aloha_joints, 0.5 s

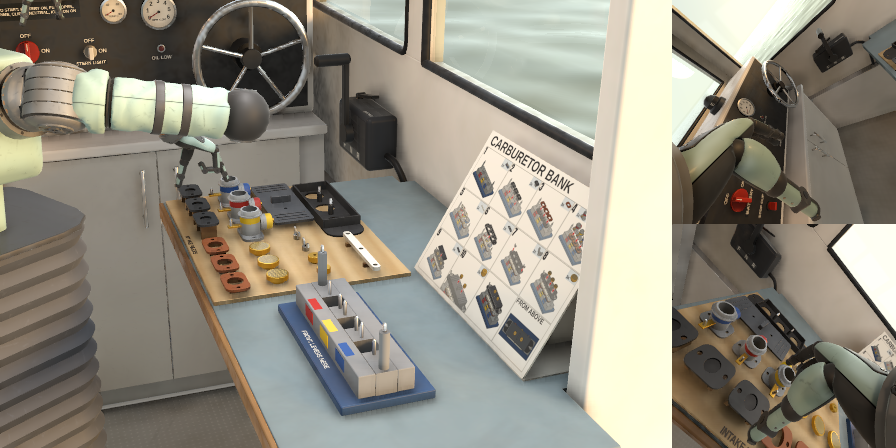R joints 68 55 -74 130 90 -130 165, 409 -172 125, 0 0 -100, 85 -53 0, 60, tips 13 -10 103, 13 89 104, 5 37 62. L joints 59 99 -27 113 119 -94 64, 440 370 383, 0 0 -100, -100 0 0, 81, tips 13 10 103, 18 -89 104, 3 -89 105. Torso joints 315. Base. Camera -817 -1516 786, 72 58 -39, 63 -78 0
[1.023, 1.722, -0.471, 1.965, 2.068, -1.638, 1.116, 1.00, 0.013, 0.010, 0.103, 0.018, -0.089, 0.104, 0.003, -0.089, 0.105, 1.191, 0.954, -1.299, 2.263, 1.567, -2.271, 2.886, 0.75, 0.013, -0.010, 0.103, 0.013, 0.089, 0.104, 0.005, 0.037, 0.062, 0.315, 0.000, 0.000, 0.000]

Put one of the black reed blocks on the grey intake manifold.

[1.023, 1.722, -0.471, 1.965, 2.069, -1.637, 1.116, 1.00, 0.013, 0.010, 0.103, 0.018, -0.089, 0.104, 0.003, -0.089, 0.105, 1.082, 0.905, -1.338, 2.199, 1.379, -2.198, 2.833, 0.48, 0.013, 0.005, 0.096, 0.013, 0.073, 0.096, 0.005, 0.036, 0.063, 0.315, 0.000, 0.000, 0.000]
